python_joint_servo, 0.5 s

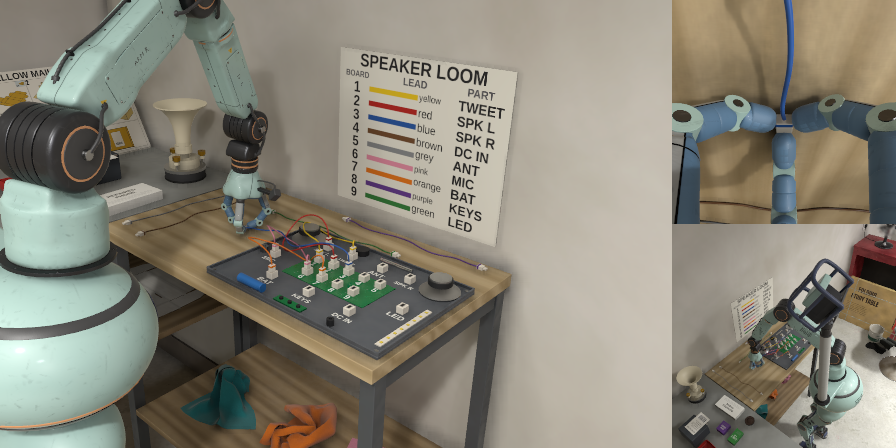R joints -17 45 101 6 27 -146, 471 170 3, 0 8 -100, -92 39 3, 13, tips 0 -15 133, 14 7 133, -11 6 132. Torso joints 306. Base. Camera -412 -900 603, 69 61 -39, 67 -74 2
arm.servo_j([-0.296, 0.793, 1.770, 0.110, 0.467, -2.547])
arm.gripper.move(0.013)
arm.move_thumb(0.000, -0.015, 0.133)
arm.move_index(0.014, 0.007, 0.133)
arm.move_middle(-0.011, 0.006, 0.132)
torso.move(0.306)
base.move(0.000, 0.000, 0.000)

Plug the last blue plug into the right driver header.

arm.servo_j([-0.295, 0.797, 1.769, 0.106, 0.465, -2.544])
arm.gripper.move(0.000)
arm.move_thumb(0.000, -0.003, 0.126)
arm.move_index(-0.002, -0.002, 0.122)
arm.move_middle(-0.002, 0.001, 0.124)
